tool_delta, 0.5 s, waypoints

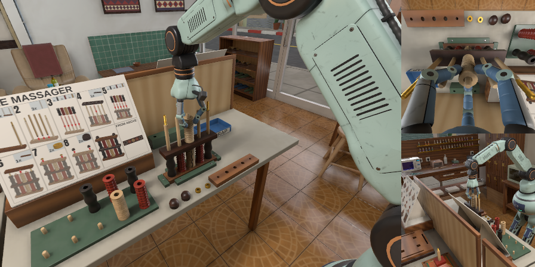R -50 326 610, 1 100 -1, -99 1 -11, 27, tips 0 -22 146, 19 11 146, -18 10 146. Base. Camera 1360, -1 53 85, 100 2 0

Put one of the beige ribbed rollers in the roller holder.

R509506357500500500486t500511495i485492493m515492492 B500500500
